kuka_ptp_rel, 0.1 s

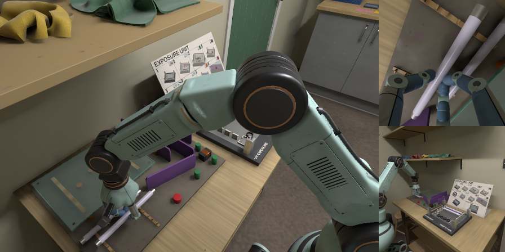R joints -26 28 91 -6 51 32, 463 235 52, 0 0 -100, 100 -4 0, 8, tips 0 -19 146, 7 6 144, -4 6 145. Torso joints 171. Base. Camera 116 413 690, 44 -61 -66, -80 -60 2

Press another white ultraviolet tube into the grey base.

PTP_REL {A1 1.56, A2 -2.36, A3 2.72, A4 0.32, A5 -0.49, A6 -1.71}
GRIP(10.1)
